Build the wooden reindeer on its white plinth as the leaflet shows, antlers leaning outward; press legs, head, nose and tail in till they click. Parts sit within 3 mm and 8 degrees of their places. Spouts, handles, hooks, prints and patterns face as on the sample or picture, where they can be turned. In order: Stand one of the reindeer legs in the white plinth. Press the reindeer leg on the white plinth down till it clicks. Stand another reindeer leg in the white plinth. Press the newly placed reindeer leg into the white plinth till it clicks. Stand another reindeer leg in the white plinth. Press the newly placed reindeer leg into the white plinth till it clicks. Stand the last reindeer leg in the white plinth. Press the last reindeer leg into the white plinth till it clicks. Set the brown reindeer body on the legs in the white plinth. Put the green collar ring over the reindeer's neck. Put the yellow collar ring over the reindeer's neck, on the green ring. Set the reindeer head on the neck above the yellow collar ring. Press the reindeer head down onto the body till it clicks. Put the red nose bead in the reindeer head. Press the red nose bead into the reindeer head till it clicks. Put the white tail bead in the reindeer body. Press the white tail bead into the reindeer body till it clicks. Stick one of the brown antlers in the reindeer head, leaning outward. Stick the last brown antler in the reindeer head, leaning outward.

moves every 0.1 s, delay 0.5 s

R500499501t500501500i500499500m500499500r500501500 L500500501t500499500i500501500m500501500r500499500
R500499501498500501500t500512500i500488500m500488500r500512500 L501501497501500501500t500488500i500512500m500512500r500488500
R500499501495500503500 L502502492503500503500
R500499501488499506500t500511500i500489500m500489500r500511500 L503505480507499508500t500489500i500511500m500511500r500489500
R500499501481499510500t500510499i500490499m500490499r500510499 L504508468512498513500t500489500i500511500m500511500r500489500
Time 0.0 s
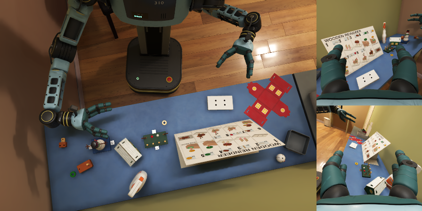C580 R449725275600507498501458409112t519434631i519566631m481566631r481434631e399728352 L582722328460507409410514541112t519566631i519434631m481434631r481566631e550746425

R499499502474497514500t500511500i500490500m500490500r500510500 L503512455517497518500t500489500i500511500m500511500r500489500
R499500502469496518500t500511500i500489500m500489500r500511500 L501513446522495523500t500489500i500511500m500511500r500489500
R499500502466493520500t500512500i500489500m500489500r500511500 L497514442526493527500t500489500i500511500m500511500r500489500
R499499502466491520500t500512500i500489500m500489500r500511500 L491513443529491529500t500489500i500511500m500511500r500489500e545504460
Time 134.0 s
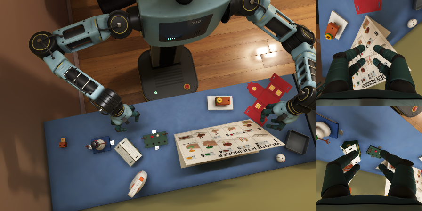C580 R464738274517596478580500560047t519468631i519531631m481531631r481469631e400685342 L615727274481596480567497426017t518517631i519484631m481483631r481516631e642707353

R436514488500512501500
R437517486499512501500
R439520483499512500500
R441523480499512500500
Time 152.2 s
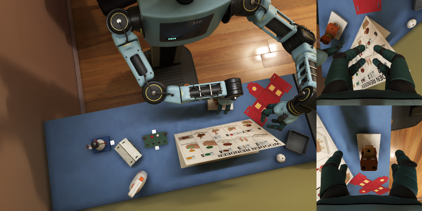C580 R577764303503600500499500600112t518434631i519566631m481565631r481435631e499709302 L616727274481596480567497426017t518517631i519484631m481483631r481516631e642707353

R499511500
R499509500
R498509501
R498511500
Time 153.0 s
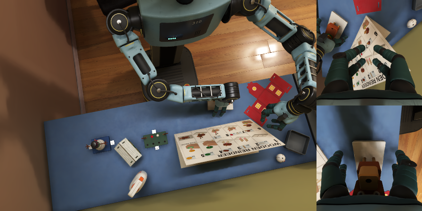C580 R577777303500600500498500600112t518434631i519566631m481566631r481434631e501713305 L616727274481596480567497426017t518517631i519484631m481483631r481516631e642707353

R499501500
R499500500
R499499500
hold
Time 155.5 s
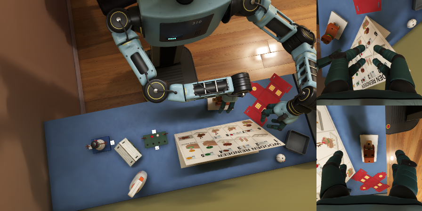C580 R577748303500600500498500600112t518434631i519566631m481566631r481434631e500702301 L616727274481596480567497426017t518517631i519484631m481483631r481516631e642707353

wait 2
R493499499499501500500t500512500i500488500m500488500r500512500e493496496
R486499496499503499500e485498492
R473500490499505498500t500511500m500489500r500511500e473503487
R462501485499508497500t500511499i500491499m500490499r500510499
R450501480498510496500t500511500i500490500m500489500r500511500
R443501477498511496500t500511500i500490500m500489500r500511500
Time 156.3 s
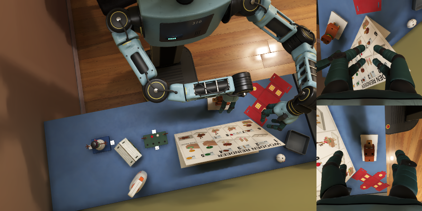C580 R576747303500600500499500600112t518436631i519564632m481564631r481436631e500701300 L616727274481596480567497426017t518517631i519484631m481483631r481516631e642707353

R438503475498512496500t500512500i500489500m500488500r500512500
R437504473498512496500t500512500i500490500m500489500r500511500
R437506472498512495500t500512500i500489500m500489500r500511500
R438507471498512495500t500512500i500489500m500488500r500512500
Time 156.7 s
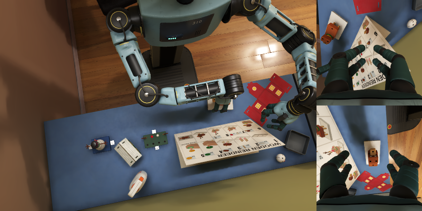C580 R568747299503600498505502600086t518450631i519552632m481551631r481449631e492702297 L616727274481596480567497426017t518517631i519484631m481483631r481516631e642707353

R439510470499512495500t500512500i500489500m500488500r500512500
R440511469499513496500t500512500i500488500m500488500r500512500
R442514468499512495500t500505500i500487500m500488500r500512500
R443515467499512495500t500505500i500489500m500494500r500506500
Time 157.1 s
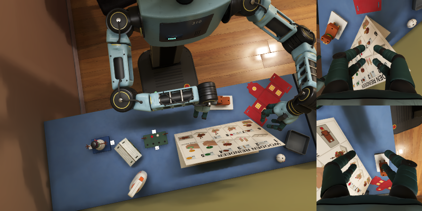C580 R545748289509599494521504598056t519466631i519539632m481537631r481463631e464706293 L616727274481596480567497426017t518517631i519484631m481483631r481516631e642707353

R445518465499512495500t500502500m500494500r500506500
R448520464499512495500t500504499i500496499m500496499r500504499
R454524464499512495500t500501500m500498500r500502500e469497520
R460526466499511495500m500499500r500501500
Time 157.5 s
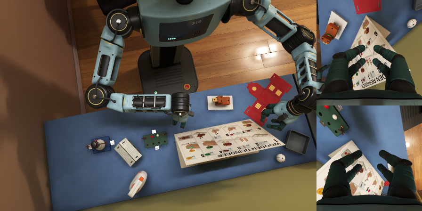C580 R524752278515598491536504593030t519480631i519526632m481524631r481476631e442708298 L616727274481596480567497426017t518517631i519484631m481483631r481516631e642707353

R469527473499509496500
R478526480499506497500
R488522489
R494516496
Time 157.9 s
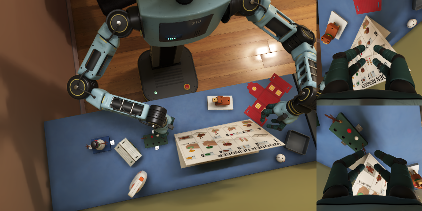C580 R508758268519597488547502588020t519482631i519519631m481519631r481481631e429708305 L616727274481596480567497426017t518517631i519484631m481483631r481516631e642707353

R498509500
hold
hold
hold
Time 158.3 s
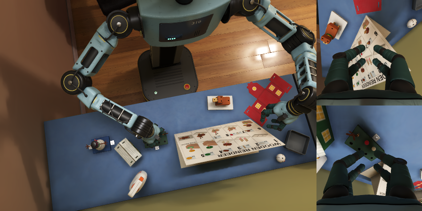C580 R497768258523596485556499583020t519482631i519518631m481518631r481482631e423708310 L616727274481596480567497426017t518517631i519484631m481483631r481516631e642707353

hold
hold
hold
hold
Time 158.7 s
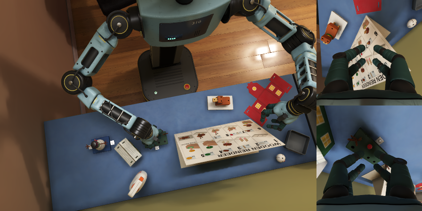C580 R497771257523596485556500583020t519482631i519518631m481518631r481482631e423709310 L616727274481596480567497426017t518517631i519484631m481483631r481516631e642707353

hold
R501499501
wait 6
R500502501
R500504501
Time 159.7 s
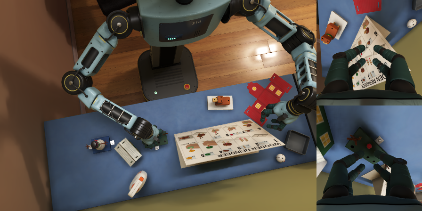C580 R497770257523596485556500583020t519482631i519518631m481518631r481482631e423709310 L616727274481596480567497426017t518517631i519484631m481483631r481516631e642707353

R500508501
R500510501500501500500
R500512501
R500511502
R500508501
R499505501
R499503501
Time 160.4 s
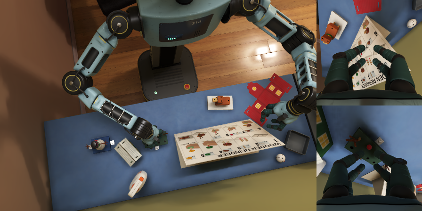C580 R498772257523596485556500583020t519482631i519518631m481518631r481482631e423710310 L616727274481596480567497426017t518517631i519484631m481483631r481516631e642707353

hold
hold
hold
hold
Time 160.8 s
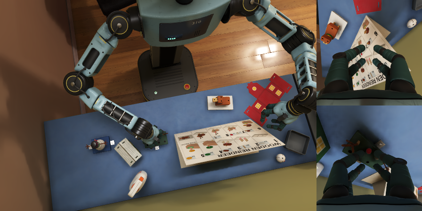C580 R498776258522596485557500582020t519482631i519518631m481518631r481482631e424711310 L616727274481596480567497426017t518517631i519484631m481483631r481516631e642707353

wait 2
R500500501t500505500i500496500m500494500r500506500
R500501500499499500500
Rt500505500
Rt500506500i500496501m500494500r500506500
Ri500496500m500494500r500506500
Rt500506500i500495500m500494500r500506500
Rt500501500i500499500m500494500r500506500
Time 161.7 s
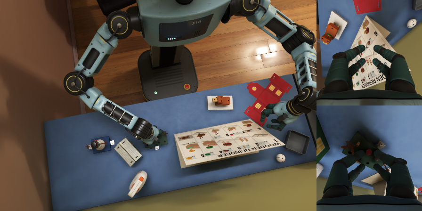C580 R497776258522596485557500582019t518483631i519518631m481518631r481482631e424711311 L616727274481596480567497426017t518517631i519484631m481483631r481516631e642707353

Rt500503499i500496499m500497499r500503499
Rt500504498i500494498m500496498r500504498
Rt500506498i500493497m500495497r500505497
hold
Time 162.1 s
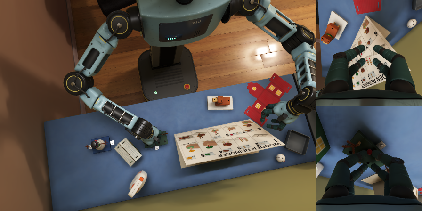C580 R497776257522596484556501583008t518489632i519513631m481509631r481491631e424711311 L616727274481596480567497426017t518517631i519484631m481483631r481516631e642707353

Ri500493498
hold
hold
hold
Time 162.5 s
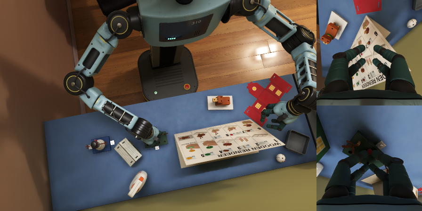C580 R498776257522596484556501583006t518490631i519513631m481507631r481494631e424711310 L616727274481596480567497426017t518517631i519484631m481483631r481516631e642707353

R500499501
R500496501
R500489501
R499480501
R499474501
R500471501
R500476501
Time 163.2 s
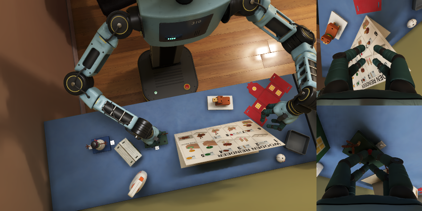C580 R498776257522596484556501583006t518491631i519512631m481506631r481494631e424711310 L616727274481596480567497426017t518517631i519484631m481483631r481516631e642707353

R500482501
R500490500
R500495501
hold
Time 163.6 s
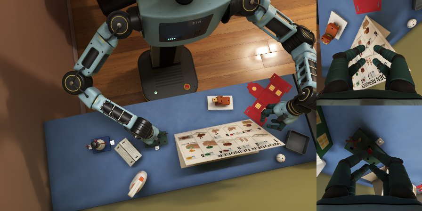C580 R497770257522596484556501583006t518491631i519513632m481506631r481494631e423709310 L616727274481596480567497426017t518517631i519484631m481483631r481516631e642707353

hold
hold
hold
hold
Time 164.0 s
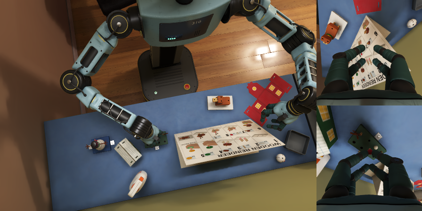C580 R498764257522596484556501583006t518491631i519513632m481506631r481494631e422707310 L616727274481596480567497426017t518517631i519484631m481483631r481516631e642707353

R503496503
R508492507500498500500
R518486514500497500500
R527481520501495500500
R536476526501493500500
R543473530501492501500
R547473532500491501500
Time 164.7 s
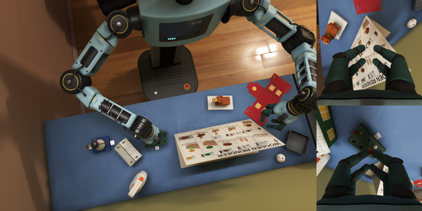C580 R498763258522596484556500583006t518491631i519513632m481506631r481494631e422707310 L616727274481596480567497426017t518517631i519484631m481483631r481516631e642707353

R550476532501490501500e534497478
R551480532501490500500
R553483533501489500500
R554486533501489500500
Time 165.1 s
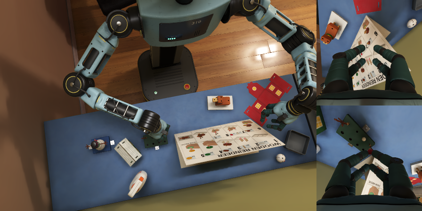C580 R510756266523596487549500587006t518491631i519513632m481506631r481494631e428707306 L616727274482596480567497426017t518517631i519484631m481483631r481516631e642707353

R554489532501489500500
R555493532501489499500
R555495531501489499500
R556496532500488499500
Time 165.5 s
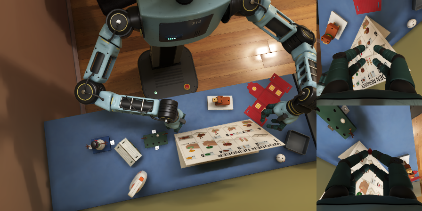C580 R528748277523597490539500592006t518491631i519513632m481506631r481494631e441707298 L616727274482596480567497426017t518517631i519484631m481483631r481516631e642707353

R555497531500488499500
R553499530500489499500
R548502528500490499500
R538506523500492499500
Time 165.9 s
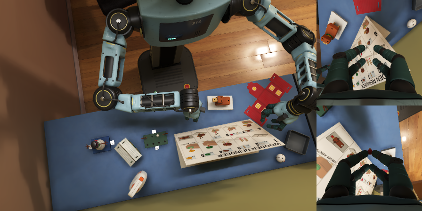C580 R547745288524597495526499597006t518491631i519513632m481506631r481494631e459707293 L616727274482596480567497426017t518517631i519484631m481483631r481516631e642707353

R528509517500494498500
R516511510
R507510505
hold
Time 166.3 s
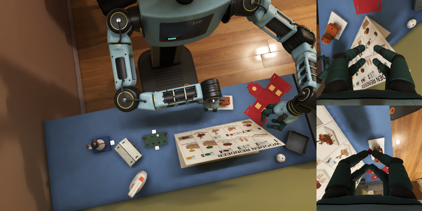C580 R564745297524597498514499599006t518491631i519513632m481506631r481494631e473706293 L616727274481596480567497426017t518517631i519484631m481483631r481516631e642707353

R499503500
Rt500503499i500492497
hold
hold
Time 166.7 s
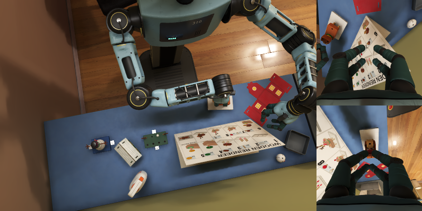C580 R574749302525597500508498600006t518491631i519513632m481506631r481494631e485708296 L616727274481596480567497426017t518517631i519484631m481483631r481516631e642707353

hold
hold
hold
hold
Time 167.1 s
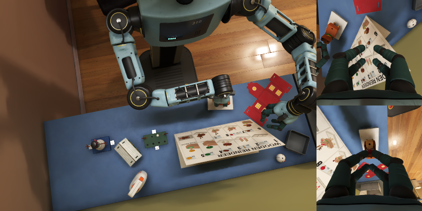C580 R574749302526597500508498600006t518491632i519513632m481506631r481494631e484708296 L616727274481596480567497426017t518517631i519484631m481483631r481516631e642707353

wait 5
R498501501
R498503501500499500500
R498505501
R498507501
R498508501
R498509501
R499508501
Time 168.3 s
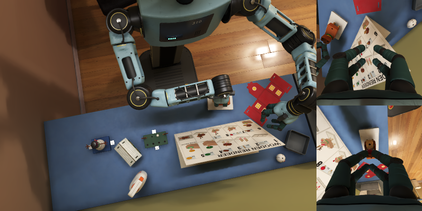C580 R574750302526597500507498600006t518490632i519512632m481506631r481494631e484708296 L616727274481596480567497426017t518517631i519484631m481483631r481516631e642707353

R499508501
R499506501
R499505501
hold
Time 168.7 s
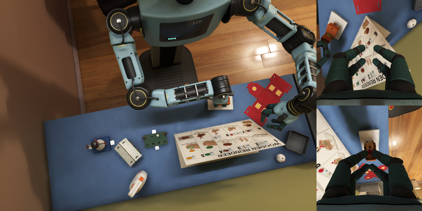C580 R574753302526597500507498600006t518490632i519512632m481506631r481494631e484709296 L616727274481596480567497426017t518517631i519484631m481483631r481516631e642707353

hold
hold
hold
hold
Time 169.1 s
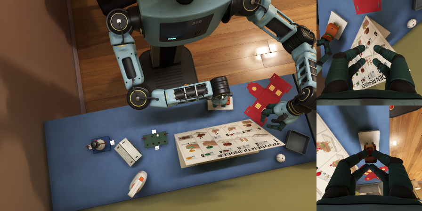C580 R574755302526597500507498600006t518490632i519512632m481506631r481494631e484710296 L616727274481596480567497426017t518517631i519484631m481483631r481516631e642707353

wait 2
Rt500502499i500496498m500498499r500502499
R499498501t500501500i500501500m500499500r500499500
R499496501t500498500i500502500m500502500r500498500
R499494501t500496500i500504500m500504500r500496500
R499492501t500491500i500508500m500510500r500491500
R499491501500499501500t500493499i500505499
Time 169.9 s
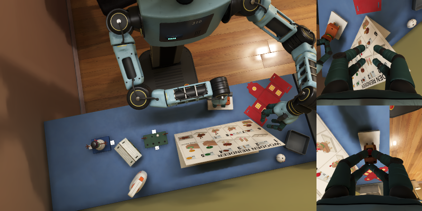C580 R574756302526597500507498600006t518490632i519512632m481506631r481494631e484711296 L616727274481596480567497426017t518517631i519484631m481483631r481516631e642707353

R499492502500496505500t500496499i500501499
R499495502499494508500
R500499503499494509500t500501500i500498500
R500501503498495508500r500499500
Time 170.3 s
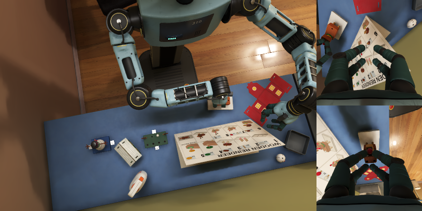C580 R574754302526597500507498600014t518486632i519516632m481510631r481489631e484710296 L616727274481596480567497426017t518517631i519484631m481483631r481516631e642707353

R499501502499496506500
hold
hold
hold
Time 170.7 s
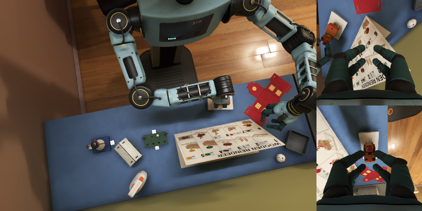C580 R574752303520598501502499600020t518482631i519518631m481517631r481484631e486708296 L616727274481596480567497426017t518517631i519484631m481483631r481516631e642707353

hold
hold
hold
R499500501t500505500i500495500m500495500r500505500
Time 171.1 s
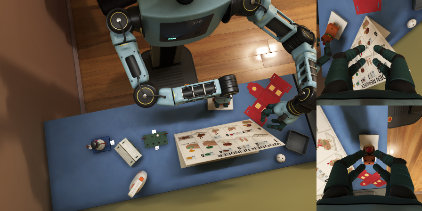C580 R574753303513599501498500600018t518483631i519517631m481517631r481483631e490706297 L616727274481596480567497426017t518517631i519484631m481483631r481516631e642707353

R499501501
Rt500505500i500495500r500505500
R499501501500501499500t500505500i500495500m500495500r500505500
R500501501t500505500i500495500m500495500r500505500
Rt500505500i500495500m500495500r500505500
R499502500t500505500i500495500m500495500r500505500
R499502500t500504500i500495500m500495500r500505500
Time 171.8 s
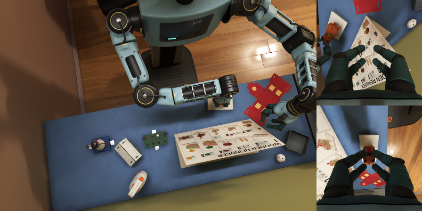C580 R574753303513599500498500600010t518488631i519513631m481513631r481487631e490706297 L616727274481596480567497426017t518517631i519484631m481483631r481516631e642707353

R499504500t500506497i500491496m500492496r500508496
R499506501t500509496i500487494m500488494r500512494
R499508501500500499500t500505498i500494497m500494497r500506497
R499509501t500512494i500482491m500483491r500517491
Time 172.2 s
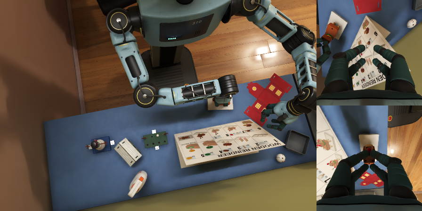C580 R574753303514599500499500600000t518493631i519509631m481508631r481492631e490707297 L616727274481596480567497426017t518517631i519484631m481483631r481516631e642707353

R499510501500500497500t500509496i500486494m500487494r500513494
R499513501500500495500t500510495i500485493m500485493r500515493
R499515500500500494500i500484492m500484493r500515493
R499516499500500494500t500511495i500483491m500483492r500517492
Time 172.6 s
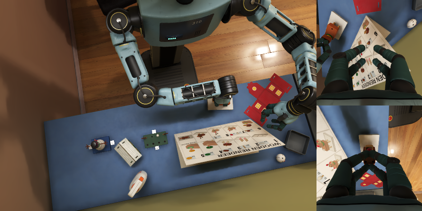C580 R574755303514599500499500600000t518495631i519506631m481506631r481494631e490707297 L616727274481596480567497426017t518517631i519484631m481483631r481516631e642707353

R500516499m500484492r500516492
R501516499t500506497i500490495m500491496r500509496
R501500499500500501500t500505498i500491497m500492497r500508497
hold
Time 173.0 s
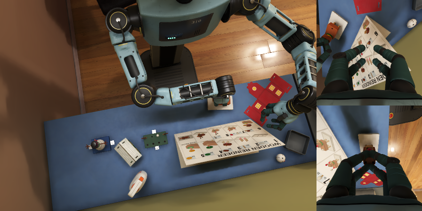C580 R574756303519598500499500600000t519496631i519506631m481505630r481495630e489708297 L615727275481596480567497426017t518517631i519484631m481483631r481516631e642707353

hold
L499499501
Rt500507497i500489495m500489495r500511495
R499501502t500506498i500491496m500491496r500509496
